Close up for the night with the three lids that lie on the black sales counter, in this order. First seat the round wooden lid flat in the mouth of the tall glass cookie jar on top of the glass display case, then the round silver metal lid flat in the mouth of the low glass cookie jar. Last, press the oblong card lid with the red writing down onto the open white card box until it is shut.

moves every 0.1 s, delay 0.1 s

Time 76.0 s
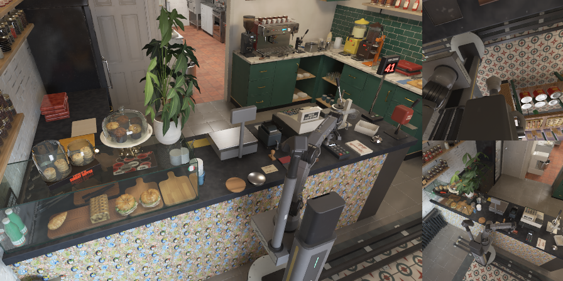C535 R687749604500600500593500536040e630718540

hold
B500505500
B500518500
B500534500
B500546500
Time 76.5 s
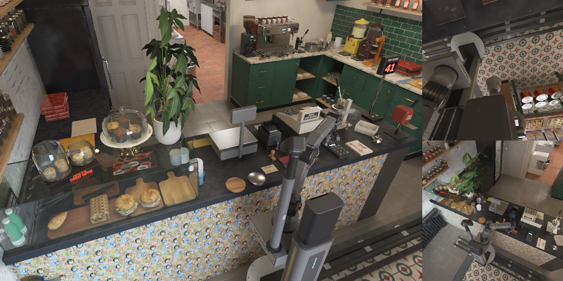C535 R680749601500600500593500536040e623718538

B500550500
B500546500
B500534500
B500518500
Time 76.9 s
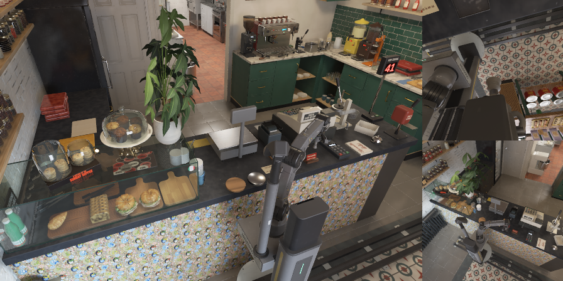C535 R661749594500600500593500536040e605718531

hold
hold
hold
hold
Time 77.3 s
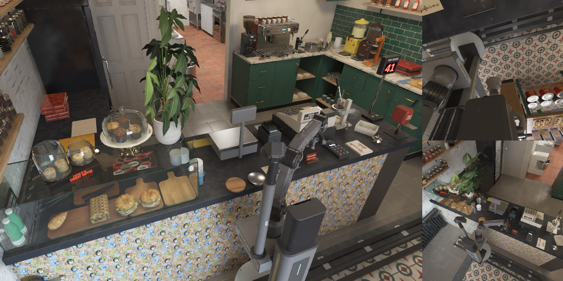C535 R661749594500600500593500536040e604718530

hold
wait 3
Re505500496
hold
Re505500495
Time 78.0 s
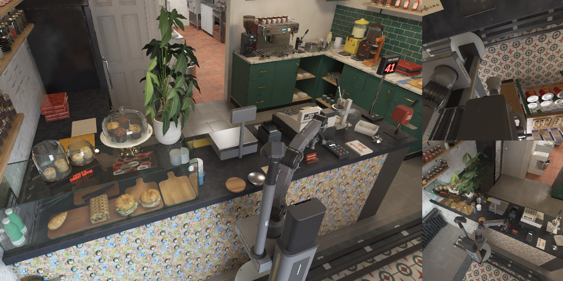C535 R661749594500600500593500536040e605718530

hold
Re506500495
R498501500
R492503497
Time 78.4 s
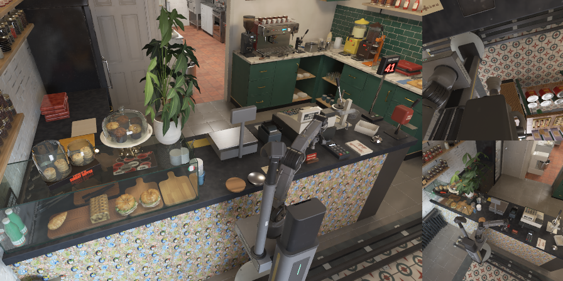C535 R661749594500600500593500536040e607718528

R482506496501498501500
R473510492502497501500
R465514490502497501500
R458516488502497501500
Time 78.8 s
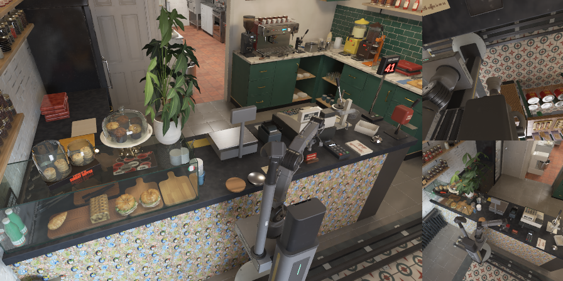C535 R652753591499600502592500538040e597715521

R455518487502496501500
R454518486502496502500e460501479
R454518487502496502500
R454518487502497502500
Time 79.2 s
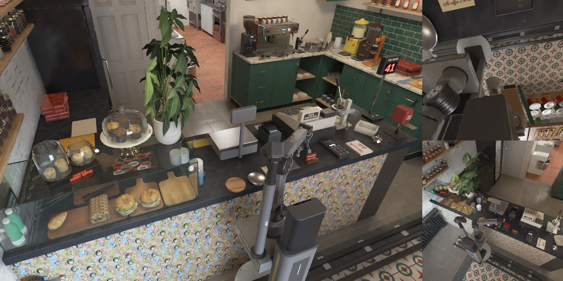C535 R632760586497600505590500543040e580716512

R454518487502496502500
R454518486502496501500
R454518487502496501500e469512475
R454518486502496502500e468515477
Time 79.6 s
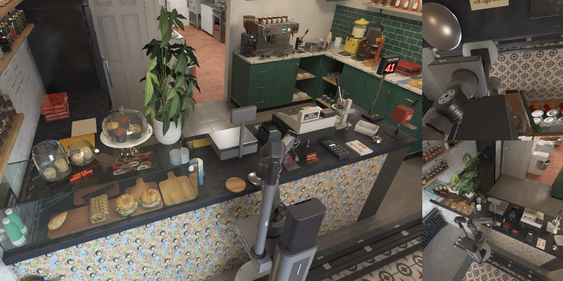C535 R612769580495600508587500548040e566720501

R454518487502496502500e465518479
R454518487502497502500e465521479
R454519487502497502500e470522477
R454518487502496502500e474524475
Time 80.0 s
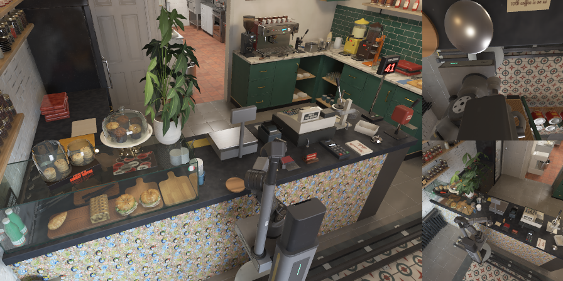C535 R594776575493599511585500553040e554727493

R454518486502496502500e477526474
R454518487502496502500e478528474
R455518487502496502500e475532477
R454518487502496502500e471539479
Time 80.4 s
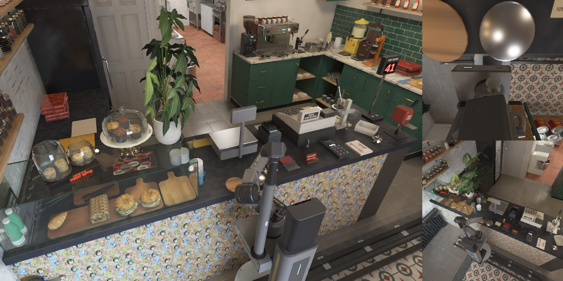C535 R571785568490598514581500558040e540742480

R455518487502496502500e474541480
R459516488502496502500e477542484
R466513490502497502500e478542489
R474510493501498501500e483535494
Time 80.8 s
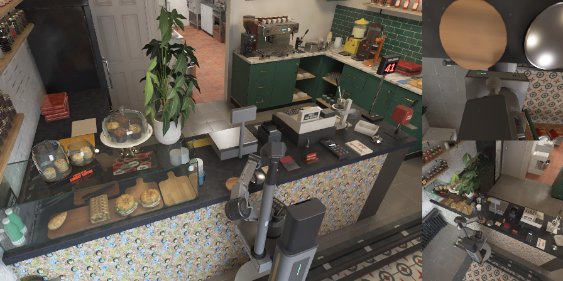C535 R552793562487598517578500563040e529761472

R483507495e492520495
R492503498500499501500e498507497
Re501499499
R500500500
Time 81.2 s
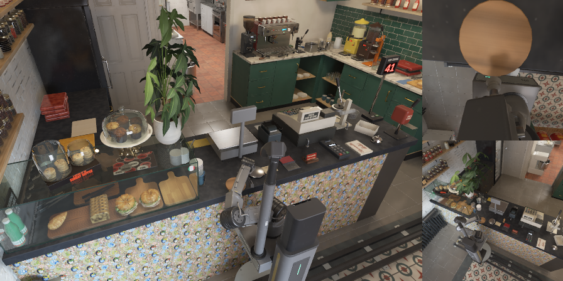C535 R546795561486597517577500564040e527766471

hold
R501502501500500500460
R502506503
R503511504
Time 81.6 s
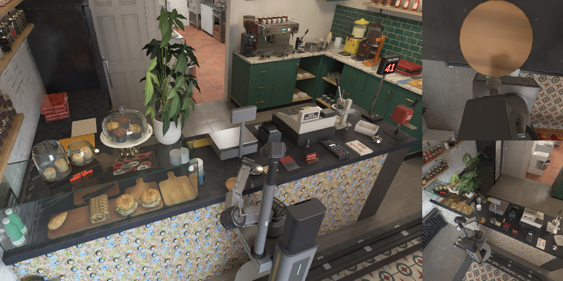C535 R546795561486597517577500564040e527766471

R503513505e502494502
R503514505e504491501
R502515505e505490501
R501514505
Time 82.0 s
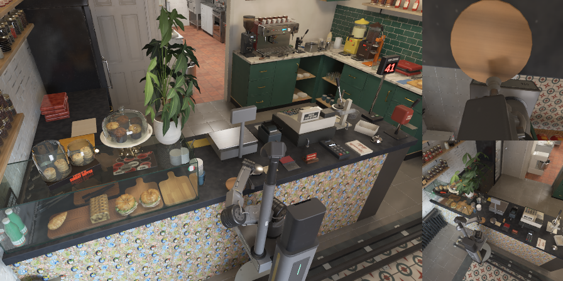C535 R548801563486597517577500564000e528764472

R500513504
R499511503
R499506502
hold
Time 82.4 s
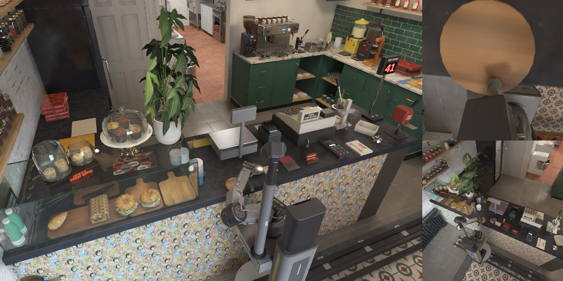C535 R547807565486597517577500564000e528762473

hold
hold
R500499499
R500494499e499495499
R500486500e499487500
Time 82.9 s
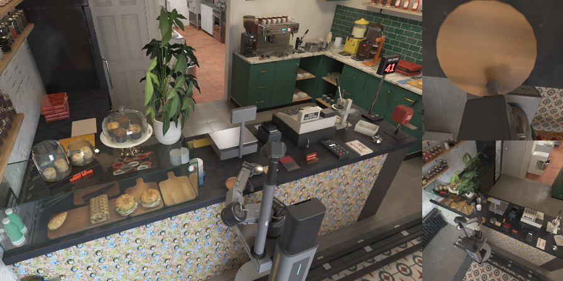C535 R547807565486598517577500564000e528762473

R500481500e500481500
R500476500e501479499
R500474500e501478499
R500476500e501478499
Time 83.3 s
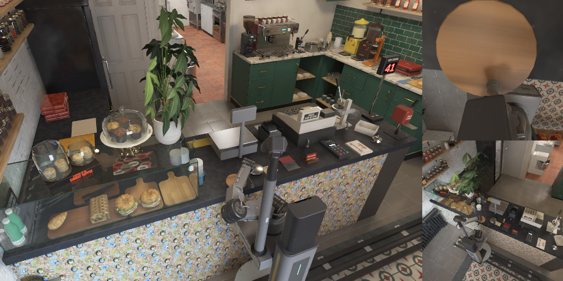C535 R547799565486597517577500564000e528755473

R500479500e500479499
R500479500e500479500
R500480500e500479500
R500478500e500479499
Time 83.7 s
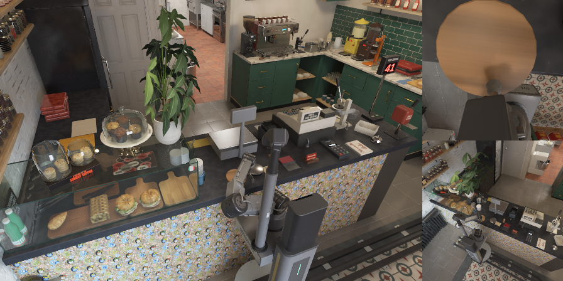C535 R547787565486598517577500564000e528743473

R500478500e500479499
R500478500e500479500
R500480500e500479500
R500480500e500479499
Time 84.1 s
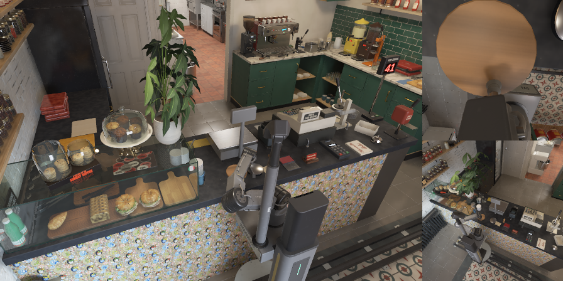C535 R547779565486598517577500564000e528736473

R500479500e500479499
R500480500e500479500
R500483500e499480500
R500489500e499486500
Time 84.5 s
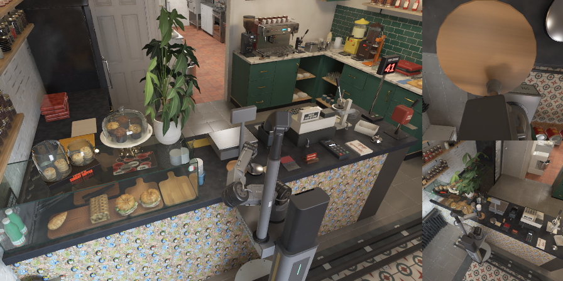C535 R547769565486598517577500564000e528724473

Re500494499
hold
hold
hold
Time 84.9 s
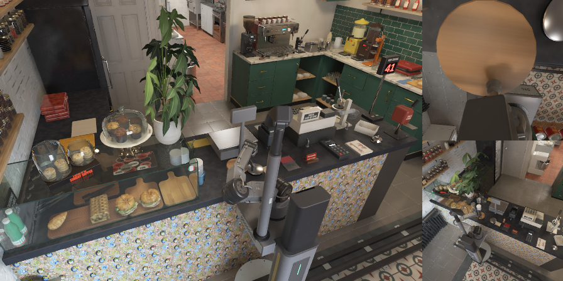C535 R547767565486598517577500564000e528722473

hold
R503492504500502500500
R507485509500504500500
R511477514499507500500e495490519
R513469518499509500500e494487526
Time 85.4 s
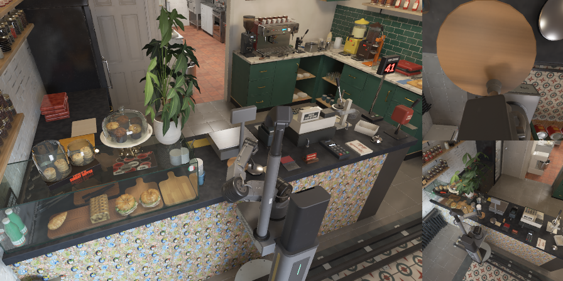C535 R549764566486598517579500562000e528721475

R516463522499511500500e495483531
R518459524499512499500e498481534
R519458525498512499500e501480536
R518458525498512500500e503480536
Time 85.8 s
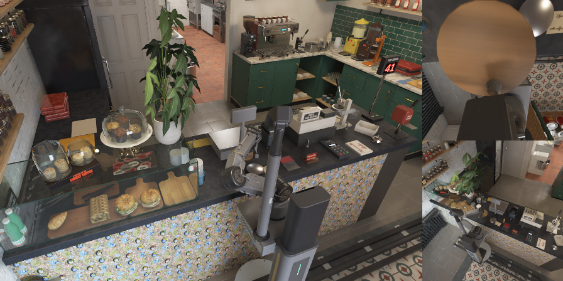C535 R557746577490598516589501546000e526711493

R519458525499513500500e506480536
R519458524499512499500e508481535
R517462522498511499500e510483532
R514467520499510500500e511486529
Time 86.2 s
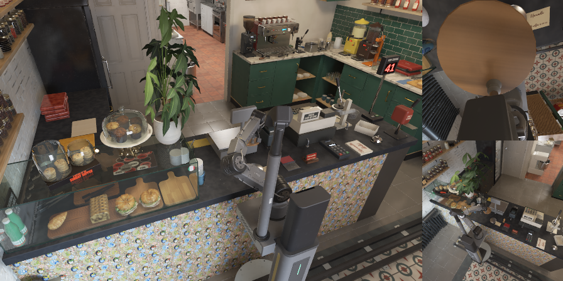C535 R565728588494599515596501529000e529703508

R511474515500507500500
R508482510500505500500
R504491505
hold
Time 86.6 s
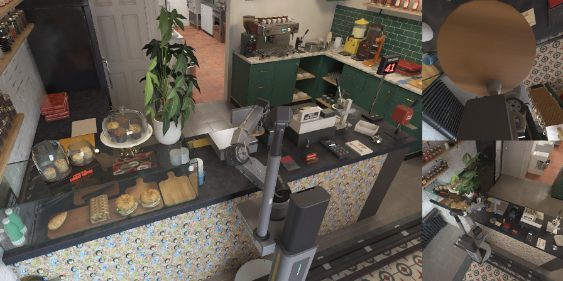C535 R569718593496599514598501520000e532699514

hold
hold
hold
Re510490491
Re524479481
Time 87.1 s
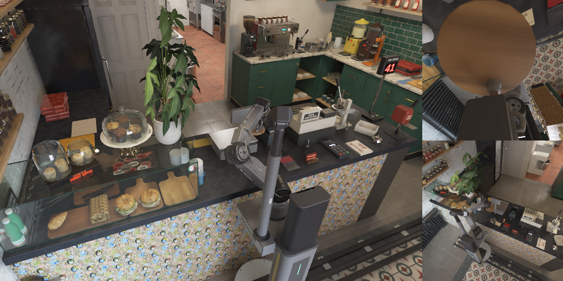C535 R569718594496599514598501519000e534697513

Re531475478
Re534477481
Re535479483
Re535481486
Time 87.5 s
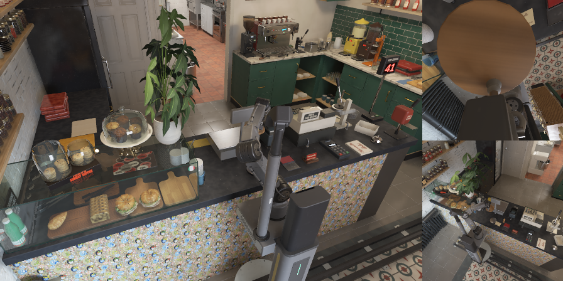C535 R569718594496599514598502519000e545689506

Re535484489
Re534486492
Re532488494
Re531490496
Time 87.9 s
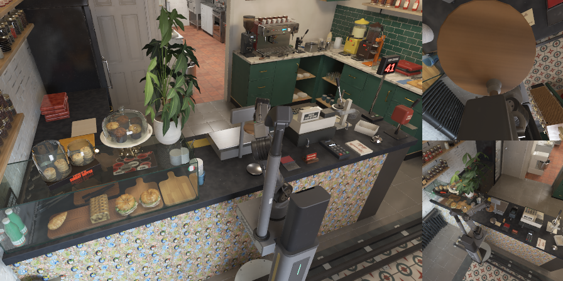C535 R569718594496599514598501519000e564681501

Re529492498
Re525494500
hold
hold
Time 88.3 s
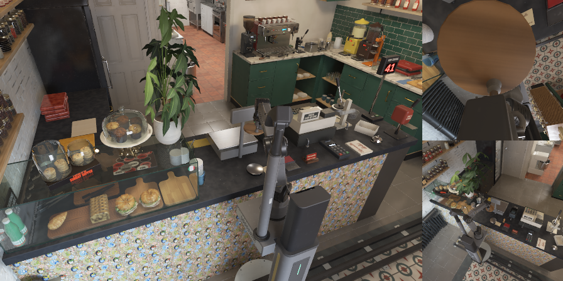C535 R569718594496599514598502519000e574678500

hold
hold
R497498499
R492495498500498500500e506499500
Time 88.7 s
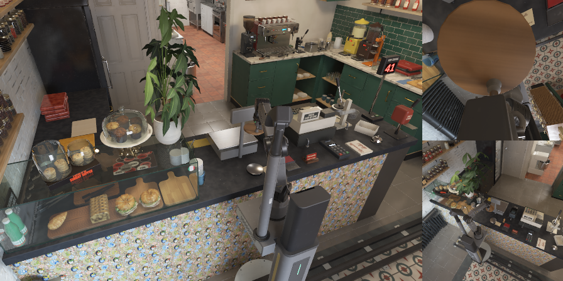C535 R569717594496599514598501519000e574678500

R487491496500496500500e509498499
R483487493500496501500e509498498
R479483489500496501500e510499496
R480481484499496501500e512499494
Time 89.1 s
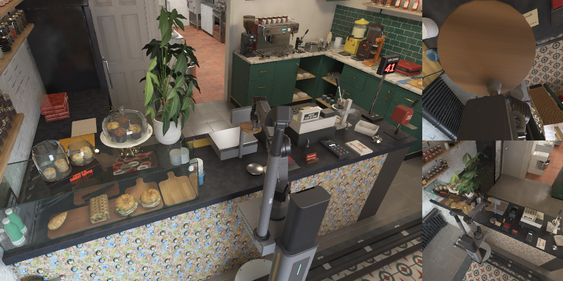C535 R563713591495599513597502524000e577678499

R486480479499499501500e513500490
R494479474500504501500e514502484
R503478469500508501500e516503480
R511479467499511501500e520504479
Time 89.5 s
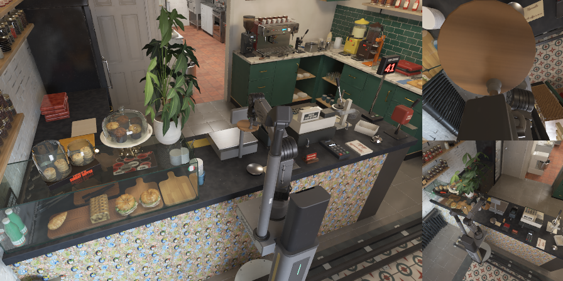C535 R558703579494599513598504520000e584678492

R516481469499513501500e523505480
R519483472500513501500e524506482
R520485475500513501500e525506485
R520488478499512501500e524505489
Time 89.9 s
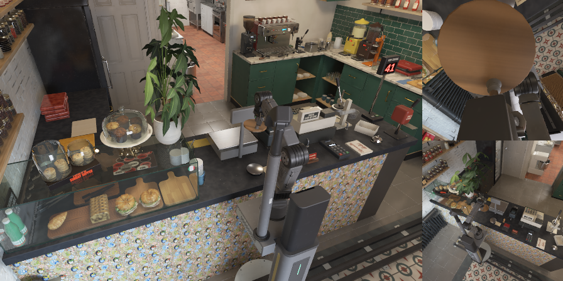C535 R565696568494599513600505503000e592680486

R518491483499510501500e521505492
R514493488500507500500e517504495
R510495492500505500500e512503497
R505498496500503500500e506501498
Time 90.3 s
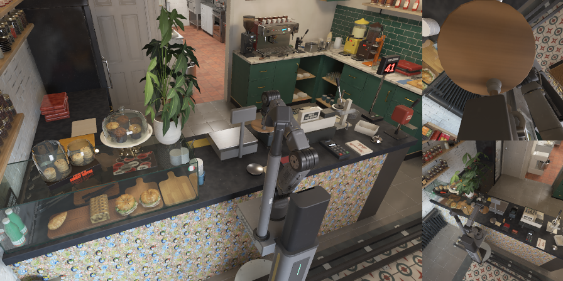C535 R572692561495599513599507490000e601682482

R502499499e502500499
hold
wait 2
B500502502
B500507507
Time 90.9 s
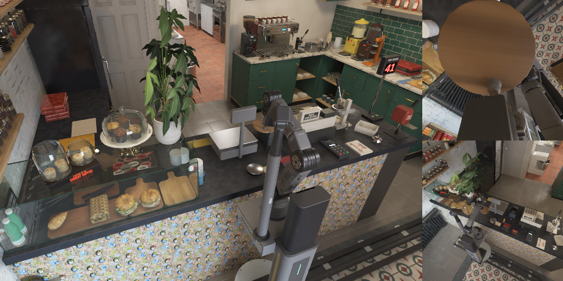C535 R573692561495599513599507488000e603683481

B500514513
B500521518
B501528524
B501535530
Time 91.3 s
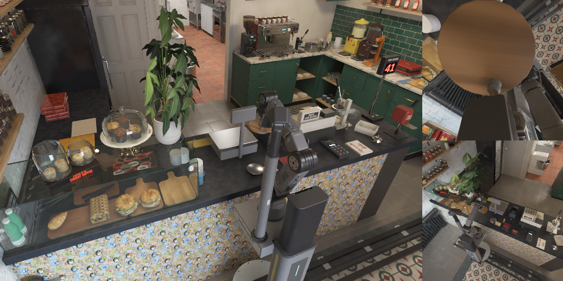C535 R564692557494599513599507492000e596683479

B502541535
B504546539
B505551544
B508556548
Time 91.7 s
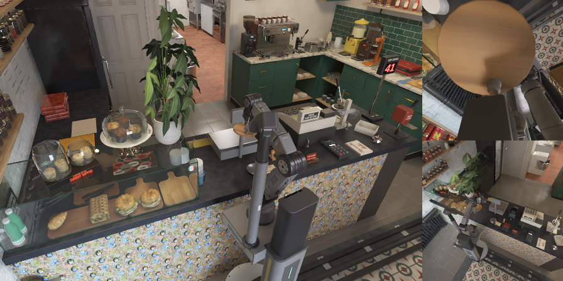C535 R540692547493599512600507504000e579682472

B511560551
B513563553
B517566555
B521567557
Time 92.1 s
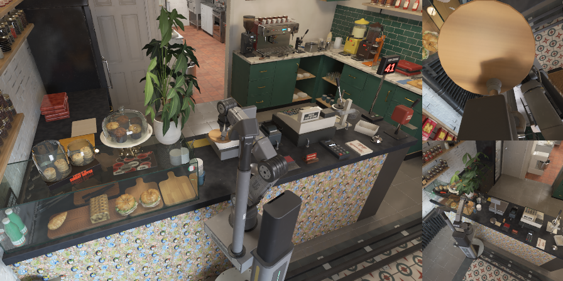C535 R506692531491599511598507519000e556683464

B523567558
B526566558
B529564557
B531561556
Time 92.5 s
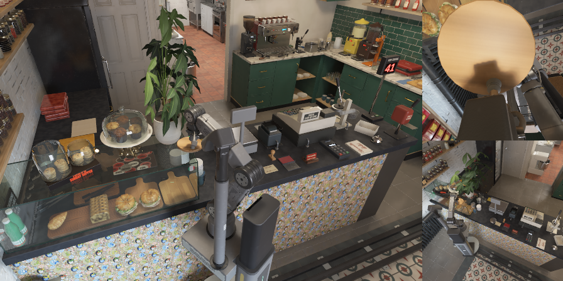C535 R473692514490599509594507534000e535683458

B533557554
B533554552
B533549549
B532543545
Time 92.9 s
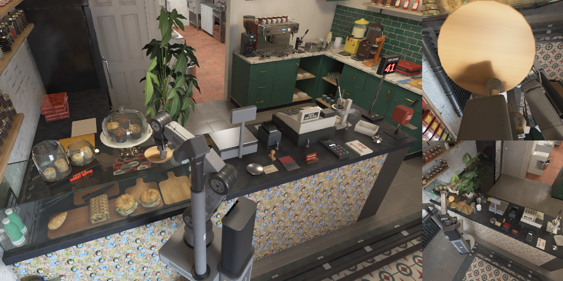C535 R435692493488599507586506551000e504682448

B530538542
B528533537
B525527532
B522522527
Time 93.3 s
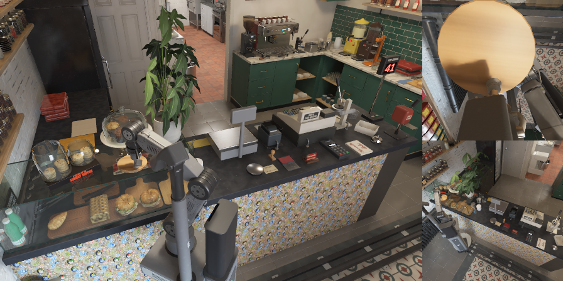C535 R414692480488599506580506560000e491683444

R501500501 B513513522
B504504515
B499499509
hold
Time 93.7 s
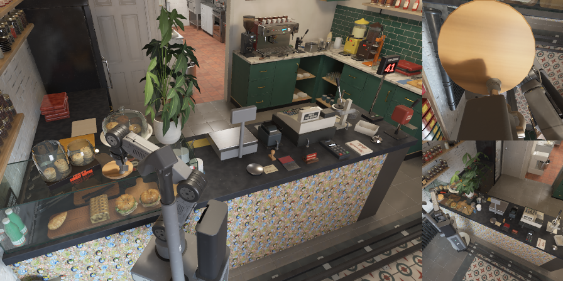C535 R404692473487599505575506566000e483683442

hold
hold
hold
hold
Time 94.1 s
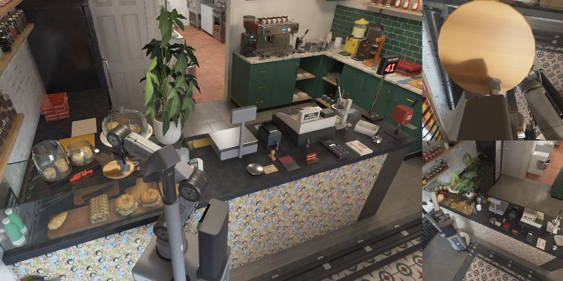C535 R405692473487599505575507566000e484683442

hold
R493497503502498502500
R484494507503496503500
R473491510505493505500
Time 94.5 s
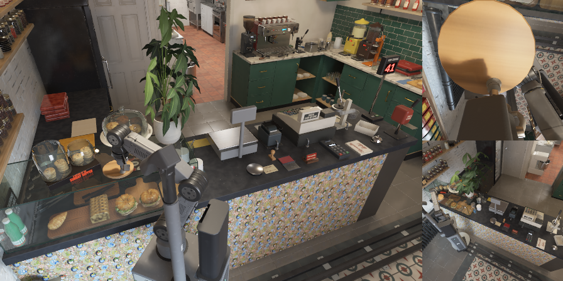C535 R402691474485599506573507568000e481681443

R464489513507491508500
R458486516508489509500
R454484519509488510500
R452484519509488510500
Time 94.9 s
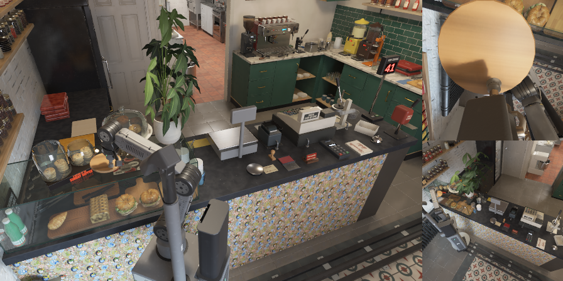C535 R386686480474596513562507578000e471678448

R452485518509488510500
R451486519510488511500
R451488519510488511500
R451491519508490509500
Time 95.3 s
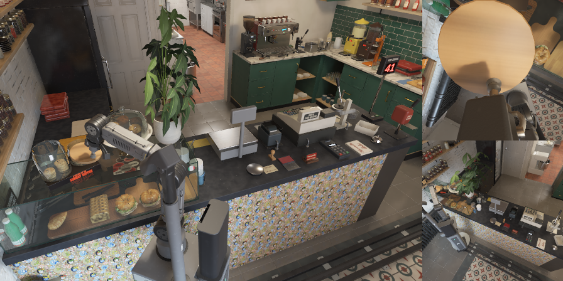C535 R367680487459589518548504588000e461676452

R450493520506492507500
R449496520
R450498519501499502500
R450501519
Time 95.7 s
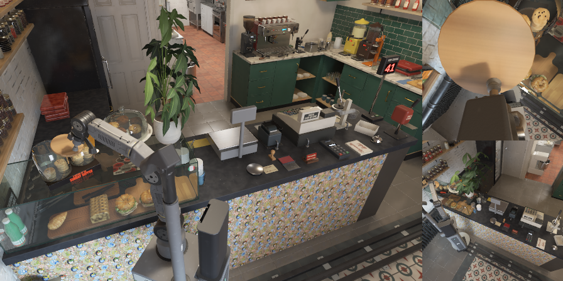C535 R343677496449584520537500593000e437676460

R451503519
R454504518
R459504516
R469502512
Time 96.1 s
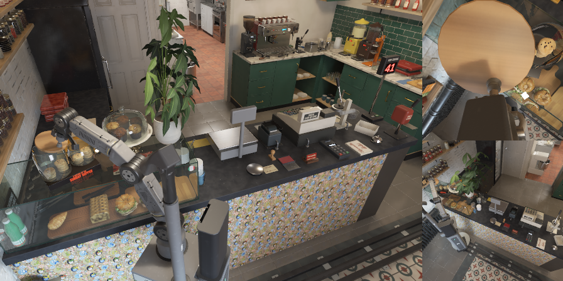C535 R324678504449584520537500593000e419682466

R479501508
R490500504
hold
hold
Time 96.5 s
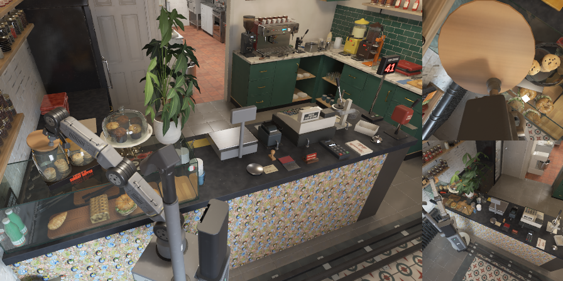C535 R314679508448583520537500593000e403693473

hold
R500501500500500499500
R501503500500500498500
R501504500499500498500
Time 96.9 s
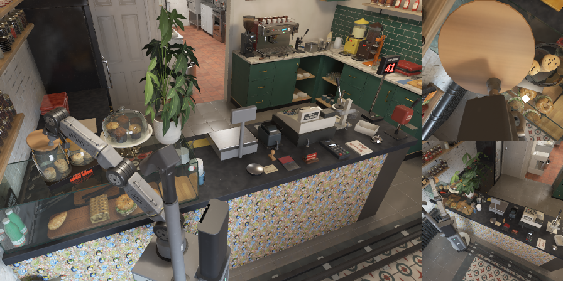C535 R314679507449584520537500593000e403693473

R502503499499501498500
R502504499499501498500
R502504499499500498500
hold
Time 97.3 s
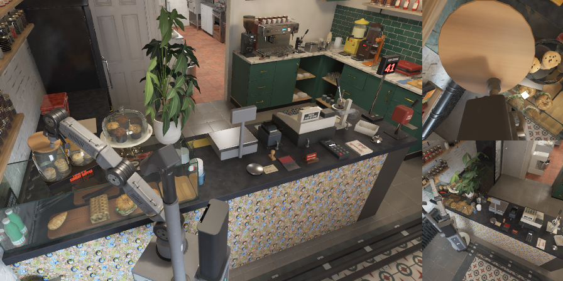C535 R315681507452586519537500593000e402693473

hold
hold
R499501500501500500530
hold
